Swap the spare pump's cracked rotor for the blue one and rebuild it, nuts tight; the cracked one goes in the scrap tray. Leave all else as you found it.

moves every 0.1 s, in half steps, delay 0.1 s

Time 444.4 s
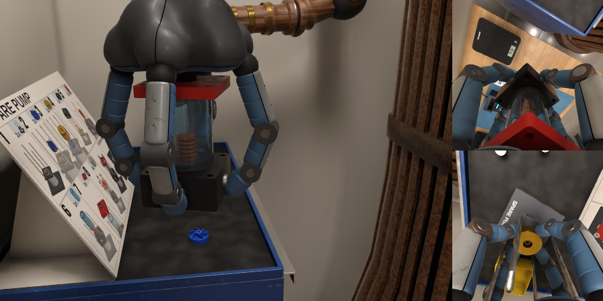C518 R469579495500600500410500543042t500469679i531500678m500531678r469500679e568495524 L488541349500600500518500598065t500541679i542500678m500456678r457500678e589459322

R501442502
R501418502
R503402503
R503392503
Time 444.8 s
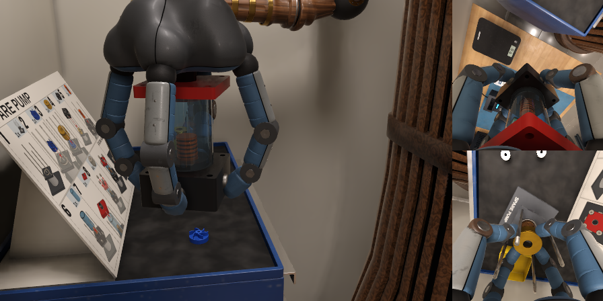C518 R469565495500600500410500543042t500469679i531500678m500531678r469500679e569495524 L488541349500600500518500598065t500541679i542500678m500456678r457500678e589459322

R500396506
R488412528
R473434555
R454468587
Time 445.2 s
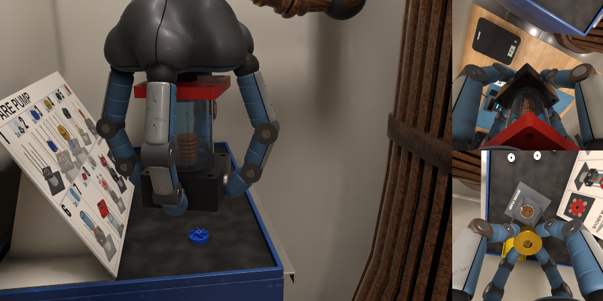C518 R467544499499600500410500543042t500469679i531500678m500531678r469500679e567495524 L489541349500600500518500598065t500541679i542500678m500456678r457500678e588459322

R440502608
R429544593
R427578565
R430602535
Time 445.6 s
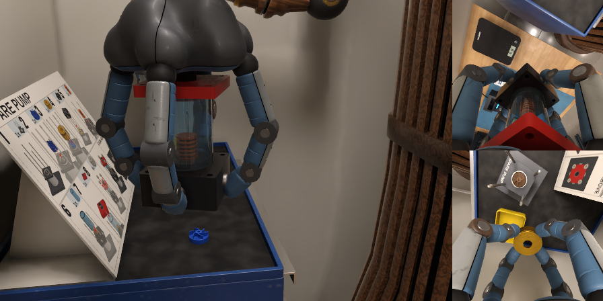C518 R453549518501600499410501543042t500469679i531500678m500531678r469500679e557494524 L488541349500600500518500598065t500541679i542500678m500456678r457500678e588459322

R435614510
R442614499
R447606498
R460586502
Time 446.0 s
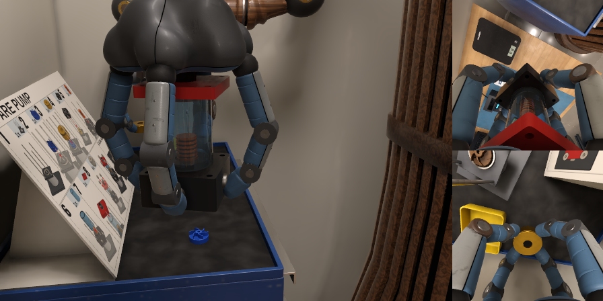C518 R439573521502600500410502543042t500469679i531500678m500531678r469500679e543493523 L488541349500600500518500598065t500541679i542500678m500456678r457500678e589459322

R475564502
R489548501
R496540501
R502536501
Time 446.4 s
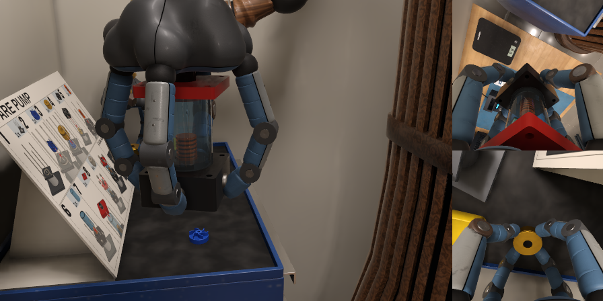C518 R433587521501600500410501543042t500469679i531500678m500531678r469500679e534490522 L488541349500600500518500598065t500541679i542500678m500456678r457500678e589459322

R502532501t500509496i488499494m500487494r513500494
R501518502t500503498i496500498m500495498r505500498
R501504502t500499500i501500500m500501500r499500500
Rt500499500i501500500m500501500r499500500
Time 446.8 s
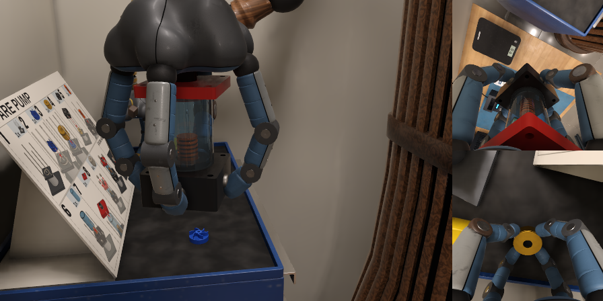C518 R433592521500600500410500543044t500469679i532500678m500532679r468500679e532490522 L488541349500600500518500598065t500541679i542500678m500456678r457500678e589459322

Rt500498500i502500500m500502500r498500500
Rt500498500i502500500m500502500r498500500 Lt500475489i465502483m499536483r535502483
Rt500494500i505500500m500506500r494500500
Rt500494500i506500500m500506500
Rm500504500
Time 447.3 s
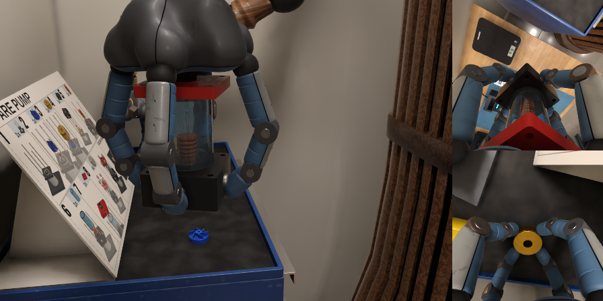C518 R433592521500600500410500543051t500465679i535500679m500535679r465500679e533490522 L489541349500600500518500598065t500541679i542500678m499456678r457501678e589459322

Rm500502500
hold
hold
R501470502
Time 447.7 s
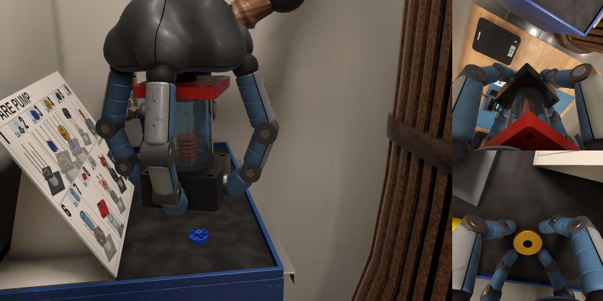C518 R433592521500600500410500543059t500461679i540500679m500540679r461500679e533490522 L488541349500600500518500598065t500541679i542500678m499456678r457501678e589459322

R506438502t500503500i498500500m500497500r503500500
R522408502t500505500i496500500m500495500r505500500
R545390504i496500500m500495500r505500500
R561378506t500504500i495500500m500495500r505500500
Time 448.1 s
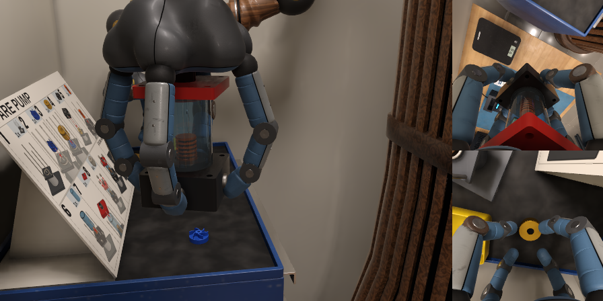C518 R436577521500600500410500543053t500464679i537500679m500537679r464500679e538491522 L488541349500600500518500598065t500541679i542500678m499456678r457501678e589459322

R572376503t500501499i498500499m500497499r503500499
R576378494t500505498i492500497m500492497r508500497
R580388478t500501500i499500500m500499500r502500500
R580420441t500504499i494500498m500493498r507500498
